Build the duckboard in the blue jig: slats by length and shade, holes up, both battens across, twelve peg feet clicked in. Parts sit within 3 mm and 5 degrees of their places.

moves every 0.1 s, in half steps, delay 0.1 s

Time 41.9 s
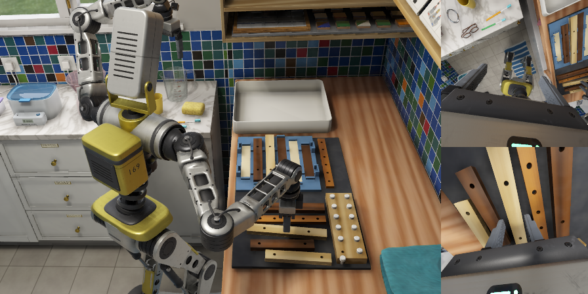C538 R537776494501600500515500599042e486725443 L442685619500600500579500439110e374653624

R500514500
R500522500
R501526501
R500526503
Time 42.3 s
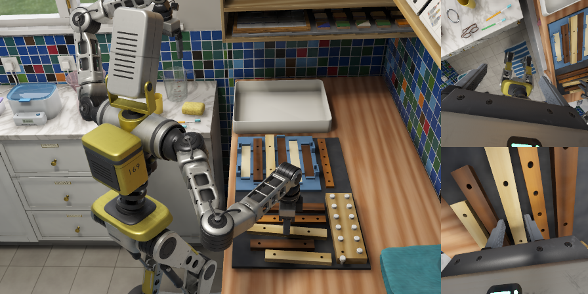C538 R537780494500600500515500599042e486725443 L442685619500600500579500439110e374653624

R500520500
R500514500
hold
hold
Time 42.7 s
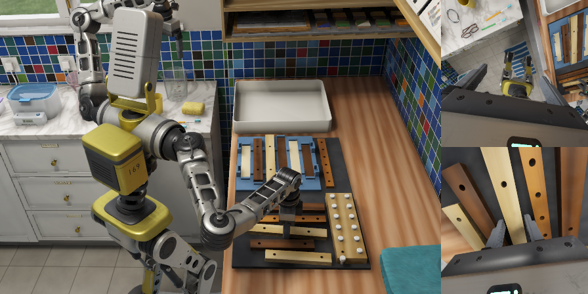C538 R537784494500600500515500599042e486724443 L442685619500600500579500439110e374653624

R500500500500500500460
R500500500500500500460
R500500500500500500464
hold
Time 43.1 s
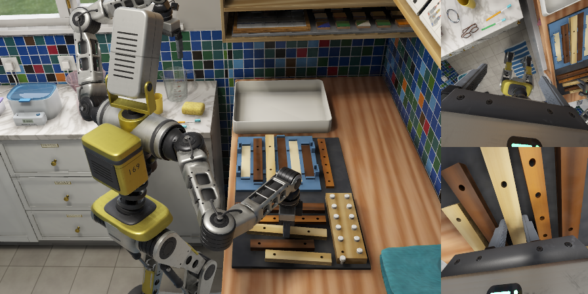C538 R537784494500600500515500599032e486724443 L442685619500600500579500439110e374653624

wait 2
R500474500e497506500
R502448504500502500500e506502502
R505442531500508500500e532496509
R510446557500516500500e559494521
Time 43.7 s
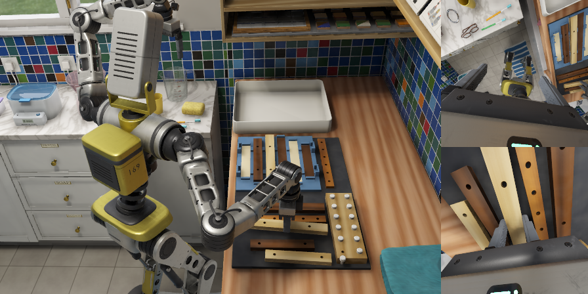C538 R537777495501600500517500599032e486725443 L442685619500600500579500439110e374653624

R512462567500526500500e568492526
R512482567501534501500e565488529
R512490567501536501500e564488533
R512494567500536500500e565486539
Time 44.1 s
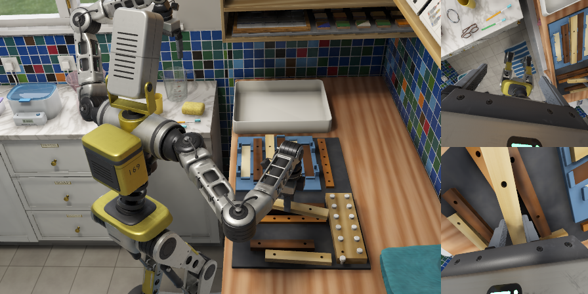C538 R540770510500600500537500593032e500723448 L442685619500600500579500439110e374653624

R512498567500536500500e562484542
R512500567500536500500e558488543
R512500567501536499500
R512500567501536499500
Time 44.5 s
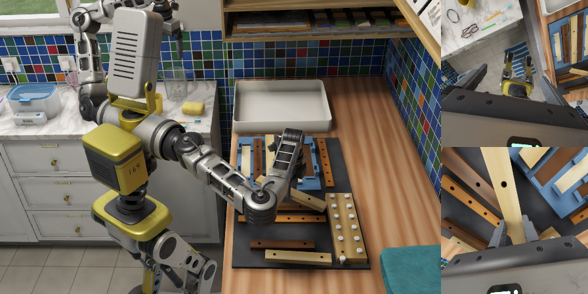C538 R543769525500600499561500579032e514720458 L442685619500600500579500439110e374653624

R512500567500536500500
R512498567500536500500
R512498567501536499500
R514500566501536499500
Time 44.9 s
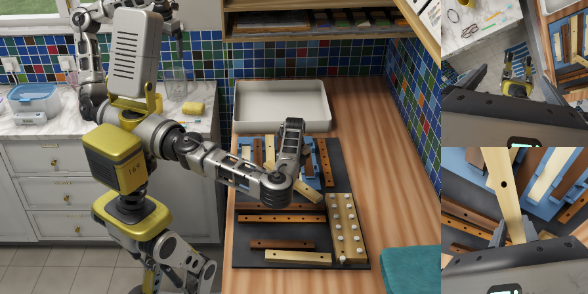C538 R546769540500600499581500559032e526715469 L442685619500600500579500439110e374653624

R512500567501536501500
R512500567501536501500
R512500567501536499500
R512500567501536499500
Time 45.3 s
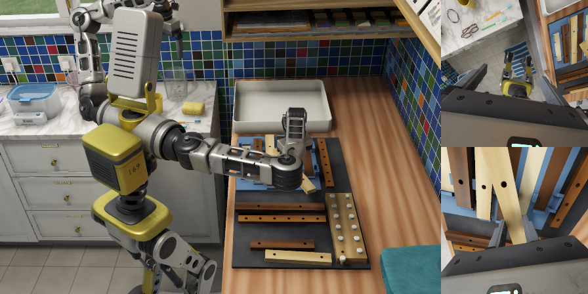C538 R549769555500600500594500534032e534712483 L442685619500600500579500439110e374653624

R512500567500536500500
R512502567500536500500
R514508571500534500500
R514512571501530499500e510490570
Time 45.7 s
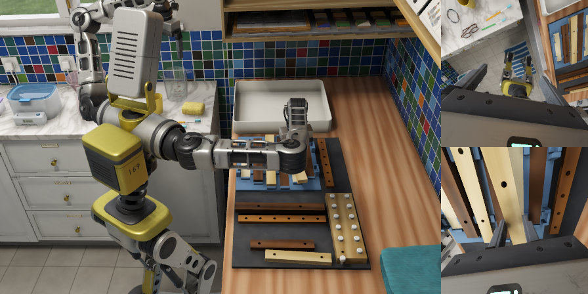C538 R552770568500600500599500510032e539710498 L442685619500600500579500439110e374653624

R512520559501518499500
R508524539501508499500
R504520520
R500512506500500500500
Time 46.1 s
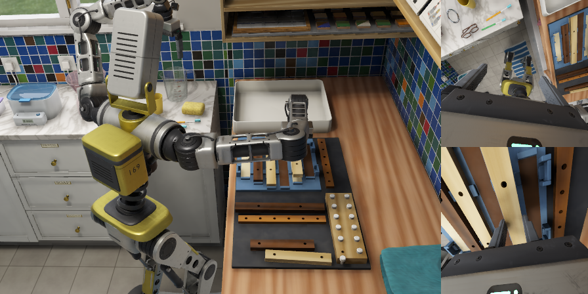C538 R555775582500600500600500495032e541710511 L442685619500600500579500439110e374653624

R500506500
hold
hold
R500500500
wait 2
R500504500
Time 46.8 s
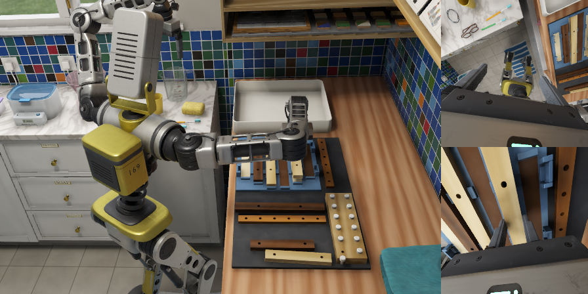C538 R555776582500600500600500495032e541710512 L442685619500600500579500439110e374653624

R500510500
R500514500
R497516500
R499516501
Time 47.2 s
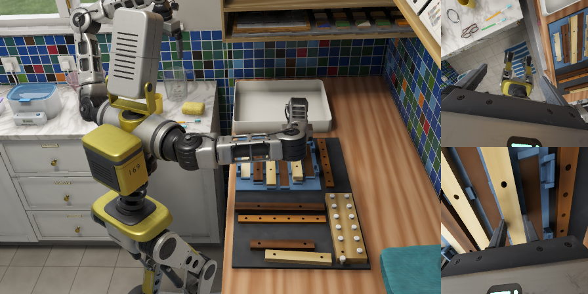C538 R555778582500600500600500495032e541711512 L442685619500600500579500439110e374653624

R500512500
R500510500
R500508500
R500504500
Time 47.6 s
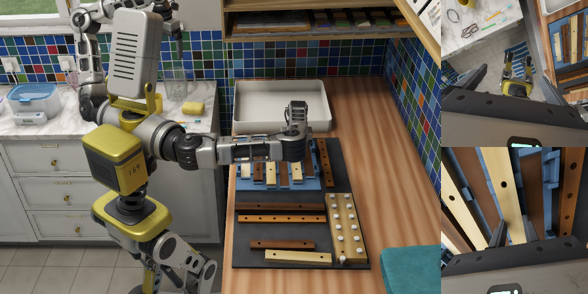C538 R555781582500600500600500495032e541712513 L442685619500600500579500439110e374653624

hold
hold
R500502500500500500510
R500502500500500500503
R500490497
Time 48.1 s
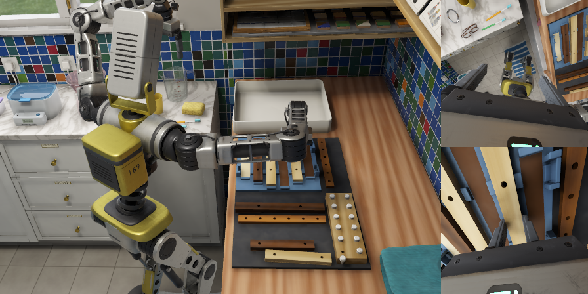C538 R555781582500600499600500495041e541712513 L442685619500600500579500439110e374653624

R498464490
R493456478503492500500
R486466461503478500500
R484480451500468500506
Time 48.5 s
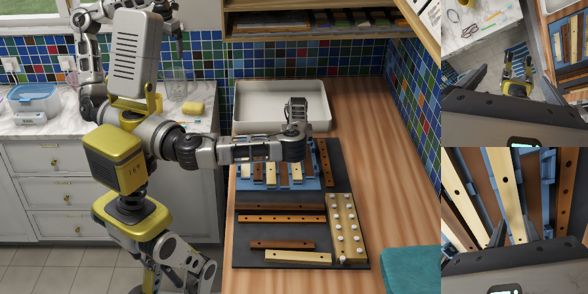C538 R554775580500600500600500497035e541711509 L442685619500600500579500439110e374653624

R486488453499464501500
R486494455499464501500
R485496457500464500500
R486498455500464500500
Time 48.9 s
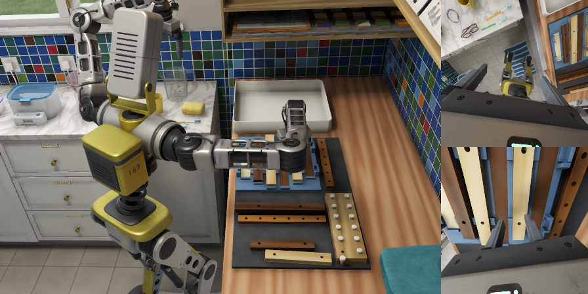C538 R550772569500600500597500523041e539711498 L442685619500600500579500439110e374653624

R488498457500464500500
R486498458500464500500
R486500458500466500500
R486500455499466501500
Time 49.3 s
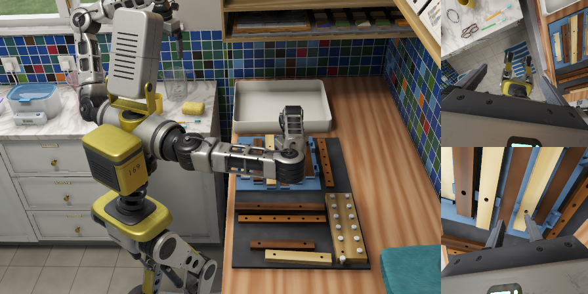C538 R547772560500600501587500550041e536712488 L442685619500600500579500439110e374653624

R486500455499464501500
R486500458500464500500
R486500458500464500500
R486500455500464500500
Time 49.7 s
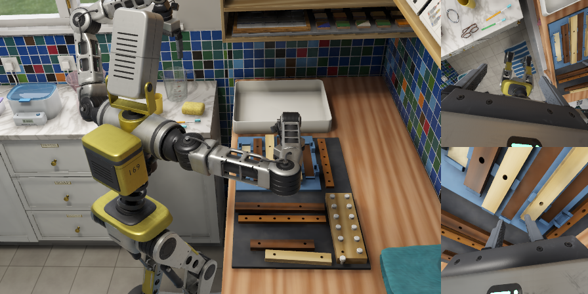C538 R544772550500600501570500571041e532714479 L442685619500600500579500439110e374653624

R486500455500464500500
R486502455499464499500
R486502458497464500500
R486502458499464501500
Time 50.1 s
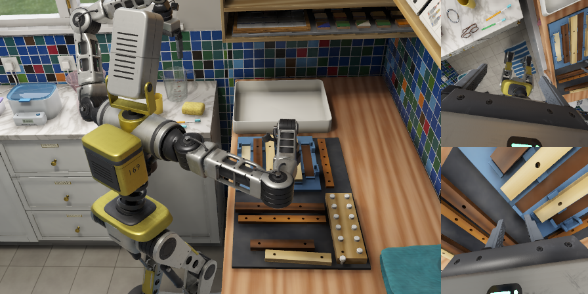C538 R541772540501600500548499588041e526716469 L442685619500600500579500439110e374653624

R486502455500464500500
R485502454500466500500
R483504453499466501500e458518460
R486508453500470500500
